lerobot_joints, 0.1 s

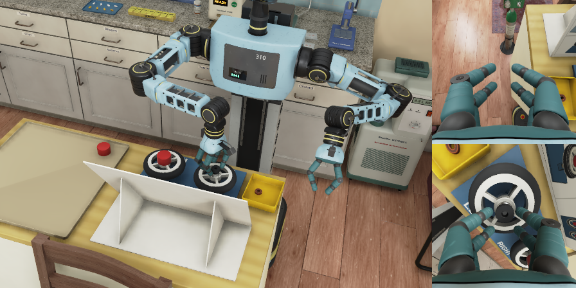R joints 84 20 -83 94 -96 95 -78, 451 -20 104, 0 0 -100, 88 -48 0, 35, tips 19 -25 131, 19 26 131, -19 25 131, -19 -25 131. L joints -17 74 19 136 54 -70 131, 469 333 141, 65 -1 -76, -1 -100 0, 24, tips 19 20 130, 19 -21 131, -19 -20 131, -19 20 131. Torso joints 689. Base. Camera 1494 293 1112, -73 -21 -64, -31 95 4
{"right_j1.pos": 83.9, "right_j2.pos": 20.0, "right_j3.pos": -83.4, "right_j4.pos": 94.2, "right_j5.pos": -95.7, "right_j6.pos": 94.8, "right_j7.pos": -77.9, "right_grip.pos": 31, "right_thumb_x.pos": 19.0, "right_thumb_y.pos": -25.1, "right_thumb_z.pos": 130.8, "right_index_x.pos": 18.6, "right_index_y.pos": 26.1, "right_index_z.pos": 131.4, "right_middle_x.pos": -18.6, "right_middle_y.pos": 25.1, "right_middle_z.pos": 131.1, "right_ring_x.pos": -18.6, "right_ring_y.pos": -24.8, "right_ring_z.pos": 131.0, "left_j1.pos": -17.2, "left_j2.pos": 73.8, "left_j3.pos": 18.7, "left_j4.pos": 135.7, "left_j5.pos": 53.8, "left_j6.pos": -70.1, "left_j7.pos": 131.3, "left_grip.pos": 21, "left_thumb_x.pos": 18.6, "left_thumb_y.pos": 19.6, "left_thumb_z.pos": 130.4, "left_index_x.pos": 18.6, "left_index_y.pos": -20.5, "left_index_z.pos": 130.8, "left_middle_x.pos": -18.6, "left_middle_y.pos": -20.2, "left_middle_z.pos": 130.7, "left_ring_x.pos": -18.6, "left_ring_y.pos": 20.4, "left_ring_z.pos": 130.6, "t1.pos": 689.3, "forward.pos": 0.0, "left.pos": 0.0, "turn_left.pos": 0.0}

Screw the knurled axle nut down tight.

{"right_j1.pos": 84.9, "right_j2.pos": 19.7, "right_j3.pos": -84.3, "right_j4.pos": 91.8, "right_j5.pos": -94.9, "right_j6.pos": 94.0, "right_j7.pos": -117.4, "right_grip.pos": 31, "right_thumb_x.pos": 19.0, "right_thumb_y.pos": -25.0, "right_thumb_z.pos": 130.8, "right_index_x.pos": 18.6, "right_index_y.pos": 25.7, "right_index_z.pos": 131.3, "right_middle_x.pos": -18.6, "right_middle_y.pos": 24.8, "right_middle_z.pos": 131.3, "right_ring_x.pos": -18.6, "right_ring_y.pos": -24.4, "right_ring_z.pos": 131.4, "left_j1.pos": -17.2, "left_j2.pos": 73.7, "left_j3.pos": 18.7, "left_j4.pos": 135.7, "left_j5.pos": 53.8, "left_j6.pos": -70.1, "left_j7.pos": 131.3, "left_grip.pos": 22, "left_thumb_x.pos": 18.6, "left_thumb_y.pos": 19.5, "left_thumb_z.pos": 130.5, "left_index_x.pos": 18.6, "left_index_y.pos": -21.2, "left_index_z.pos": 131.1, "left_middle_x.pos": -18.6, "left_middle_y.pos": -20.4, "left_middle_z.pos": 130.6, "left_ring_x.pos": -18.6, "left_ring_y.pos": 21.0, "left_ring_z.pos": 130.5, "t1.pos": 689.3, "forward.pos": -0.1, "left.pos": -0.2, "turn_left.pos": 0.0}
